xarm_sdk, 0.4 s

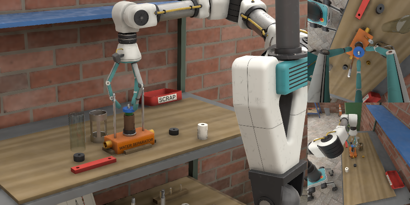R 590 -104 157, 0 0 -100, 98 -22 0, 52, tips 0 -32 200, 28 16 200, -28 16 199. Base. Camera -491 1066 637, 61 -74 -29, -77 -64 -1
arm.set_servo_cartesian([589.8, -104.4, 156.7, -179.8, 0.1, 77.3])
arm.set_gripper_position(252)
arm.move_thumb(0.0, -32.2, 199.7)
arm.move_index(27.7, 16.0, 199.6)
arm.move_middle(-28.4, 16.4, 199.3)
base.move(0.0, 0.0, 0.0)

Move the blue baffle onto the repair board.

arm.set_servo_cartesian([589.1, -104.2, 147.8, -179.7, -0.1, 77.3])
arm.set_gripper_position(151)
arm.move_thumb(0.0, -21.8, 199.7)
arm.move_index(19.4, 11.3, 199.6)
arm.move_middle(-19.7, 11.3, 199.3)
base.move(0.2, -0.1, 0.0)
